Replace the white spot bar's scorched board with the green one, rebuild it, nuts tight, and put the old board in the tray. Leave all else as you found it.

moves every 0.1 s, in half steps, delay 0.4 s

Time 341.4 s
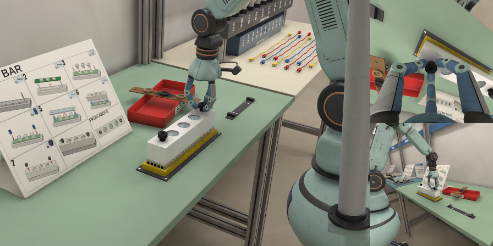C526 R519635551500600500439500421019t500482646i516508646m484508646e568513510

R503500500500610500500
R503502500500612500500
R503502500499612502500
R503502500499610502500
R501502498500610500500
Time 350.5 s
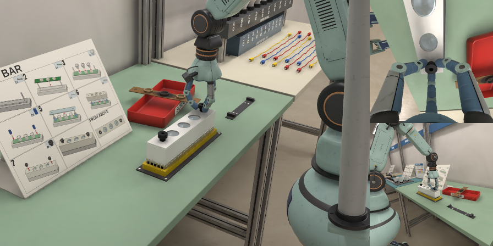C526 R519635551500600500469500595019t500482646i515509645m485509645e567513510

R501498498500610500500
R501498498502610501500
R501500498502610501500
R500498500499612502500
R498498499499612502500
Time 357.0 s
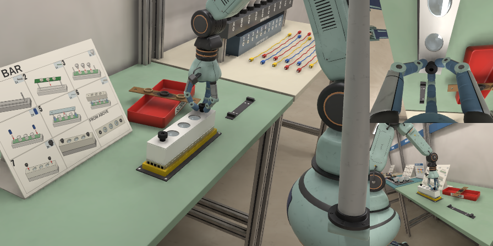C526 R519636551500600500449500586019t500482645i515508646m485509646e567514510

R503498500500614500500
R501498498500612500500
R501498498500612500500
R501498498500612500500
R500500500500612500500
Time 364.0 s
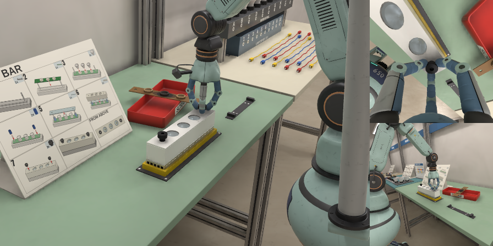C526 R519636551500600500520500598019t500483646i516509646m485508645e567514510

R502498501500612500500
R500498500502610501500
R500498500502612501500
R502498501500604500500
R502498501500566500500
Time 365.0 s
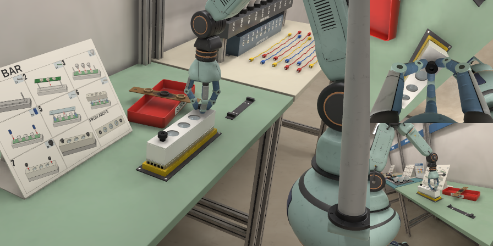C526 R519636551500600500589500454019t500483646i516509646m485508645e567514510

hold
hold
R502498501
R502496501
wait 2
R503496500500504500500t500508496i489493494m510495495
R502496501500506500500t500503499i496498499m503498499
R502498501500502500500t500499500i501501500m499501500
R502498501500488500500t500497500i503502500m497502500
R502498501500450500500t500497500
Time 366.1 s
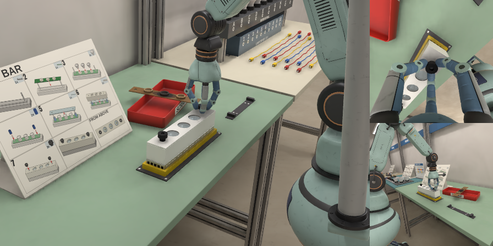C526 R519636551500600500589500454019t500483646i516509646m485508646e567514510

R500498500500412500500
R501500498500396500500
R501500498500392500500t500499500i501501500m499501500
R500500500500392500500t500498500m498501500
R500500500501392498500
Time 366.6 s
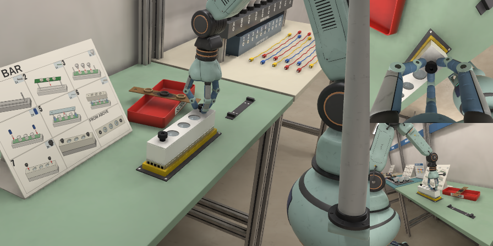C526 R519636552500600500597500475026t500479646i519510646m482510646e567514510

R500500500501390498500i501501501m499501501
R500500500498390499500m499501501
R500500500498392499500
R500500500500392500500
R500500500500390500500
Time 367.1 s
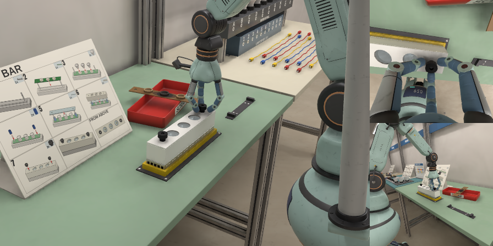C526 R519636551500600501572500569029t500477646i520511646m480511646e567513510

R500500500500390500500
R499500502500392500500
R500500500500390500500
R500500500501392498500
R500500500501390498500
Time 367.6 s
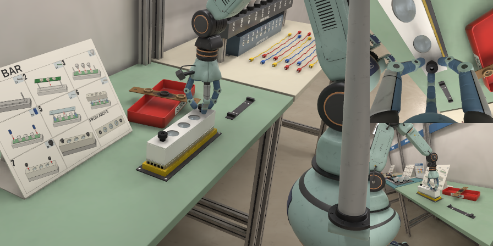C526 R519636551500600500479500598031t500477646i521512647m479512647e567513510

R500500500500390500500
R500500500498390499500
R500500500501392498500
R500500500501392498500
R500500500500392500500
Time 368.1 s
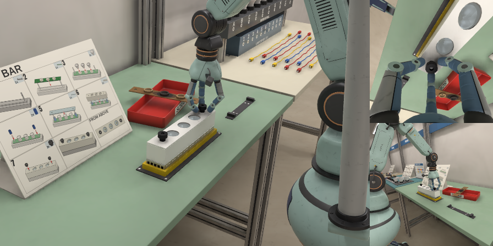C526 R519636551500600500406500533031t500477646i521512647m479512647e567513510

R500500500500392500500
R500500500500390500500
R500500500501390498500
R500500500501390498500
R500500500500392500500
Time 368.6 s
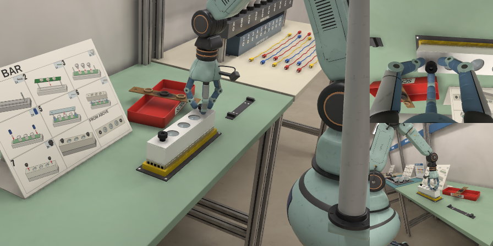C526 R519636551500600500422500438031t500477646i521512647m479512647e567514510

R500500500500390500500
R500500500500400500500t500505501i494497500m506497500
R500500500500438500500t500511501i489494500m511494500
R500500500500486500500t500511501
R500500500500538500500t500504498i495497497m506497497
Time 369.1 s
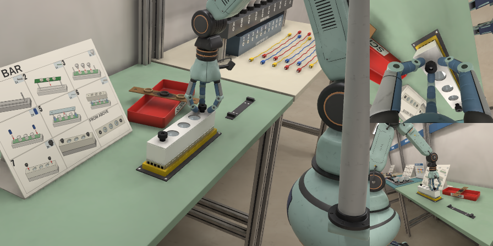C526 R519636551500600500512500401031t500477646i521512647m479512647e567514510

R500502500500578500500t500509493i487492491m513492491
R500502500500598500500t500515489i480488485m520487485
R500500500500600500500t500517490i479488486m520487486
R502498501500598500500t500516492i480489487
R502498501500596500500i481489488
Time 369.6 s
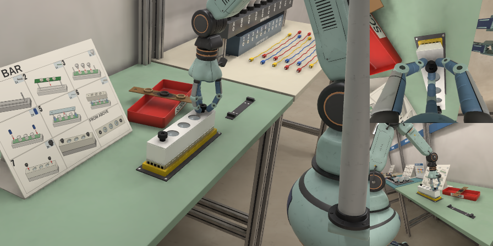C526 R519636551500600500530500405021t500482648i516509648m484510648e567513510

R502498501500598500500m519487487
R502498501500600500500
R502498501500598500500
R502498501500598500500
R503498500499600502500
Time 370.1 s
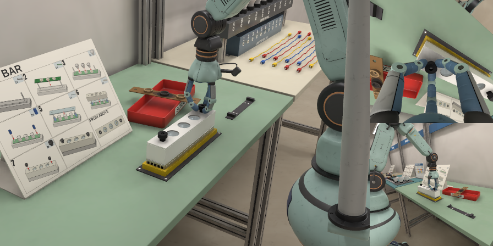C526 R519636551500600500442500418018t500482646i514509646m486509646e567514510

R503498500499596502500m518486487
R503498500500584500500
R500498500500570500500
R501498498500564500500
R503498500500562500500
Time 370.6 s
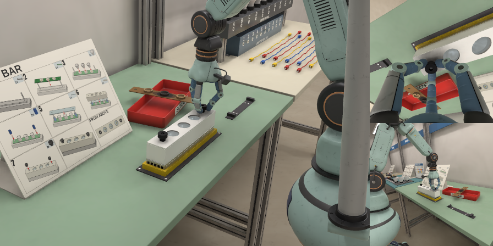C526 R519636551500600499400500496018t500482646i514509646m486509646e567514511

R501498498500562500500
R500498500500562500500
R500498500500562500500
R501498498500562500500
R501498498502562501500i481488488m518485488
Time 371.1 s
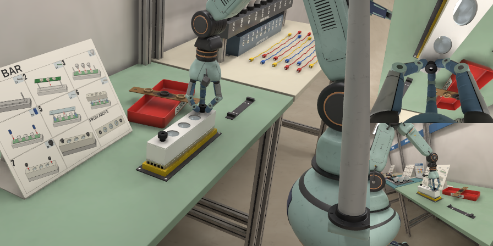C526 R519636552500600500418500557018t500482646i514509646m485509646e567514511

R500498500502562501500
R500498500500562500500
R500498500500562500500
R498498499500562500500i480490488m517484488
R500498497499558502500
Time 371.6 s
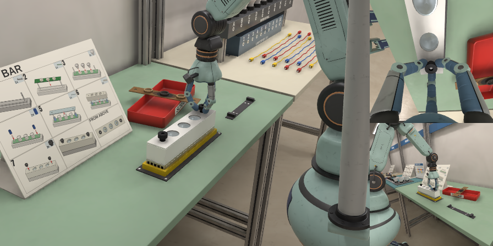C526 R519636552500600500463500593018t500482646i515508646m486509646e567514510

R498498499499546502500m516483488
R500500500501484498500
R500500500501466498500i478492488m515482488
hold
R500500500
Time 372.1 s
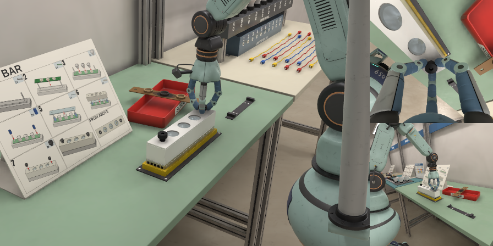C526 R520636551500600499517501598019t500482646i516507646m486510646e567514511

hold
R500500500500506500500
R500500500500520500500
R500500500500526500500
R500500500500518500500
R500500500500508500500
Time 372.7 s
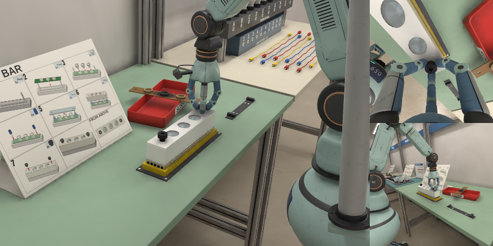C526 R519636552500600500505500600018t500482646i515508646m486509646e567514511

Rm515482488
hold
hold
Rt500510496i486495493m510493494
Rt500501499i497499499m503502500
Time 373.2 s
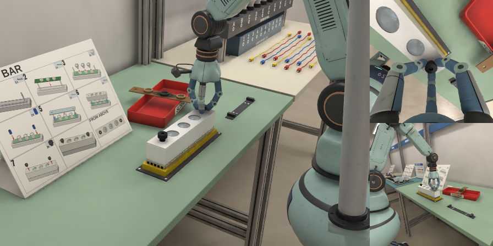C526 R520636552500600500519500598019t500482646i516507646m486509646e567514511

Rt500498500i501501500m499504501
Rt500496500i503502500m497505501
Rt500494500i505504500m494507500
Rt500493500i506505500m494508500
Rt500496500i504504500m496505500
Ri501502500
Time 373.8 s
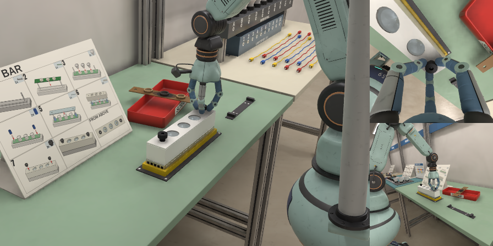C526 R520636551500600500519500598021t500481646i518507647m484505646e567514511

Ri500501500
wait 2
R498502499
hold
R500500500
hold
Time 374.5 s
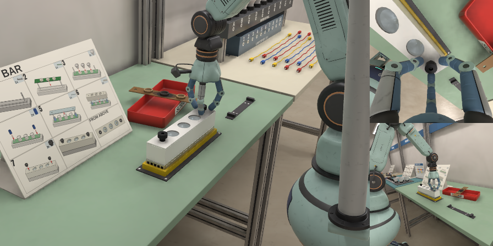C526 R519636552500600500520500598036t500474646i523513647m478513646e567514511

hold
R500478500
R499456502500492500500t500494500i506504500m494504500
R492456514500454500500t500482500i515509500m484509500
R480470533500410500500
R465484559501390498500
R453498578501388498500t500496500
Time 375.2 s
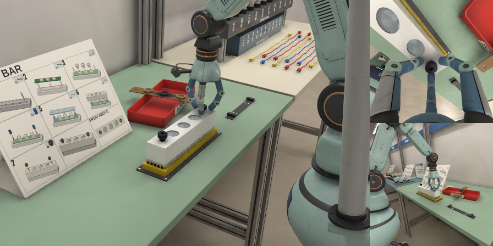C526 R519635552500600500520500598036t500474646i523513647m478513646e568513510

R447508585500386500500
R446512590500386500500i501501500
R446514590500386500500
R447516588500386500500
R446516590502384501500
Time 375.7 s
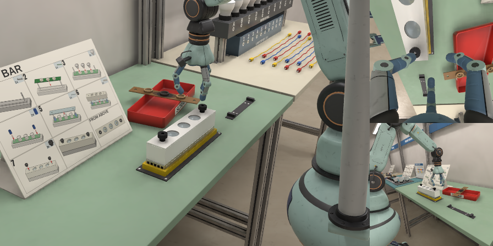C526 R512628563500600500446500584071t500456646i537521647m462521646e564516514

R447518585502386501500
R454524576503384500500
R463528562502386501500
R475526539502386501500
R487524520502392501500
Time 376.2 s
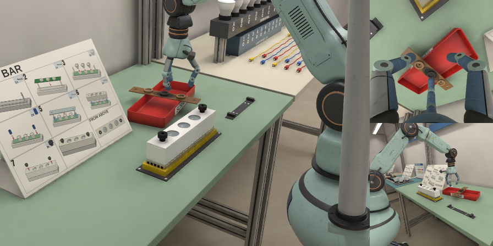C526 R497631587500600499400500493072t500456646i538522647m462522646e551531531

R495514506502434501500
R499504502502476501500
hold
R500500500
hold
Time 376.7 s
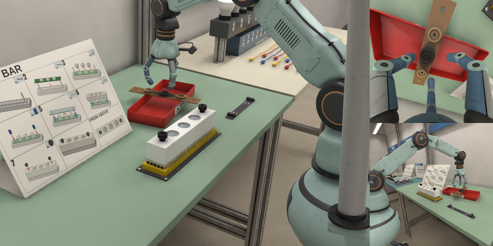C526 R489638601500600499456499410072t500456646i538522647m462522646e544546541

hold
R500528500500498500500
R500554500
R498556499
R498540499
R500520500
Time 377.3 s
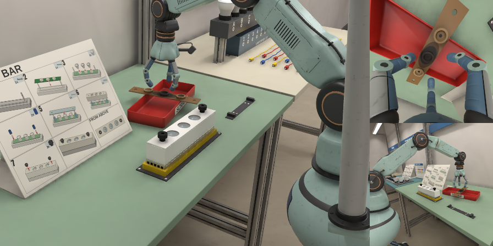C526 R489639601500600500466500406072t500456646i538522647m462522646e544546541

hold
hold
Rt500506500i495497500m505498500
Rt500512500i490494500m510495500
Rt500512500i490494500m510495500
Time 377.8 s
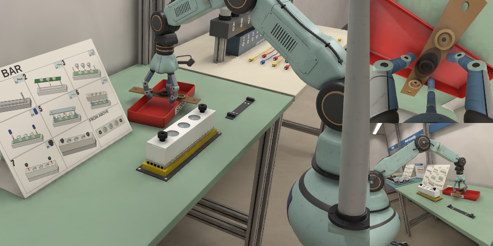C526 R488650601500600500467500406072t500456646i538522647m462522646e542550543

Rt500501500i499500500m501500500
Rt500502499i498498499m501498499
Rt500506498i495495498m505495498
Ri494494498
Rt500509498i493493498m507493498
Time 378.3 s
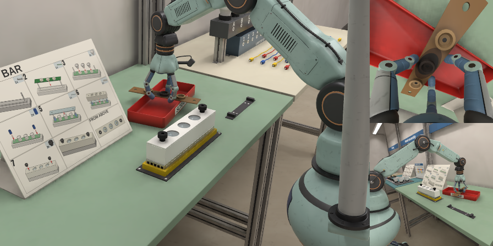C526 R489650601500600500467500406058t500463647i531519647m469519647e542550543

Rt500510498
hold
Rt500509498m504494499
R500498500
R500488500i493495498m506495498
R500478500500506500500
R499480502500542500500
R498488503500582500500i496494498
R496494509500602500500
R494498511500604500500
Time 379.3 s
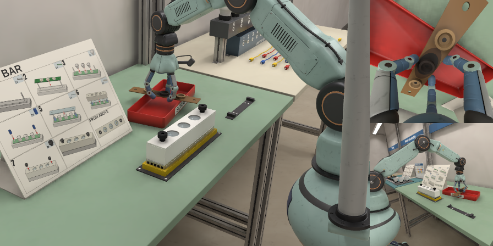C526 R488649601500600500467500406054t500462647i528518646m471518646e542550543

R494500511500606500500i498494499m503494499
R494500508500606500500
R494502508500604500500
R496508505502596501500
R499524504502560501500
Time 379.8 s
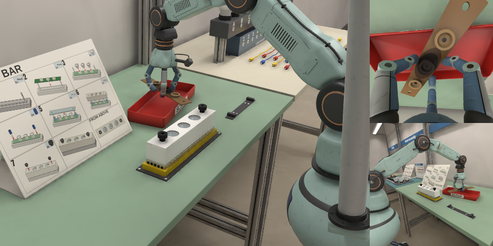C526 R488646603500600500414500449052t500462647i526518645m473518645e542550543

R500538500499522502500
R500544500
R500538500i498493499m502493499
R500522500
hold
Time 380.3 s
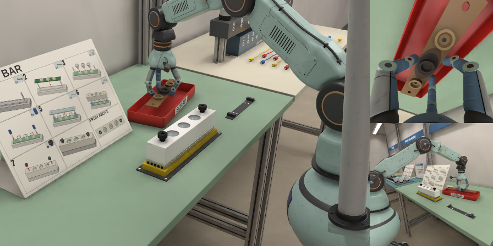C526 R487648605500600500405500531052t500462647i526518646m473518645e541553545

hold
Ri496495498m505496498
R500500500
R500504500
R500506500
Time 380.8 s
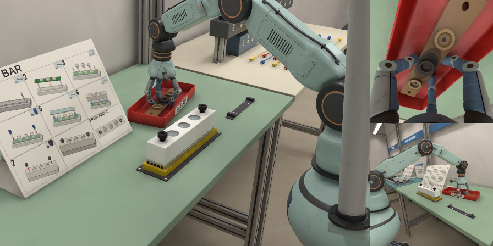C526 R486656605500600499405500532052t500462647i527518646m472517646e540557546

R500508500m503494499
R500500500
hold
hold
hold
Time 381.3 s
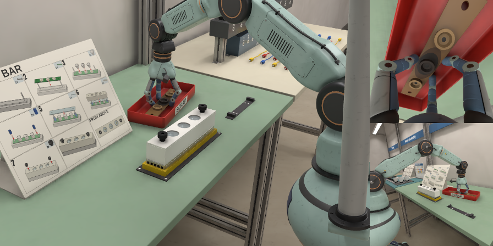C526 R486657605500600500405500532051t500462647i526518646m474518645e540557546

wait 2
Rt500507499i497496499m502495499
Rt500502500i499499500m501498500
Rt500499500i501501500m499501500
Rt500497500i503501500m497502500
Rt500495500i505502500m495503500
Rt500495499i509503500m492503500
Rt500495500i508502501m493502501
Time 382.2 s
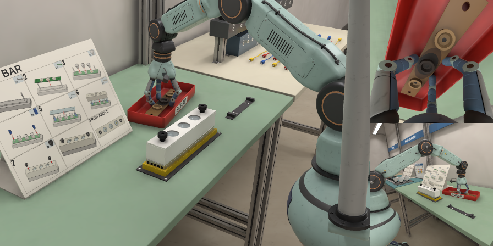C526 R486657605500600499405500532052t500462647i526518646m473518646e540557546

Rt500499500m495500501
R500496500t500502500
R500478500
R500456500
R500444500
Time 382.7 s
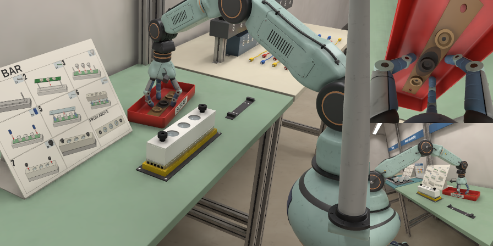C526 R486657605500600499405500532066t500456646i534521646m466521646e540557546

R501438498t500494500i506503500m495503500
R504426498501502498500
R511412496t500495500
R527406485i502501500
R545404474
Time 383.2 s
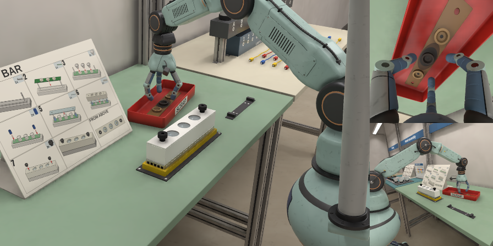C526 R486649604500600500405500532068t500458646i536521647m464521647e541554545

R554422469
R554446469
R542476474
R525500484
R512506494
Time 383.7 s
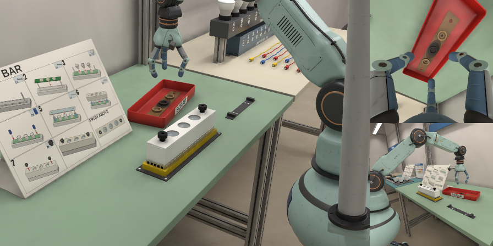C526 R492625601500600501406500533079t500452646i541524647m459524647e548539538

R504502498
hold
hold
hold
hold
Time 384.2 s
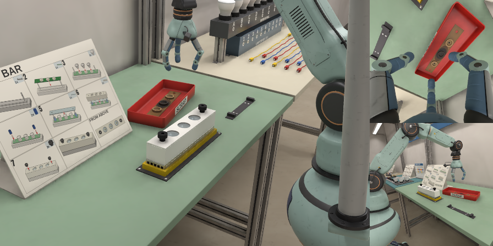C526 R502619596500600500406500533079t500452646i541524647m459524647e555530532

hold
hold
hold
hold
hold
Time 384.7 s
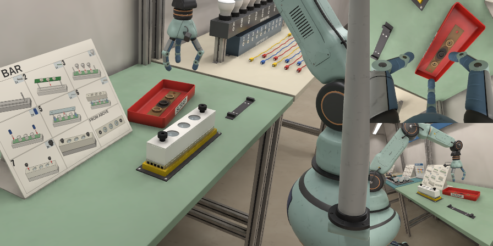C526 R502619596500600500406500533079t500452646i541524647m459524647e555530532

hold
hold
hold
hold
hold
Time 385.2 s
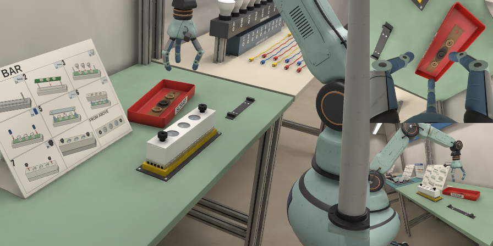C526 R502619596500600500406500533079t500452646i541524647m459524647e555530532

done
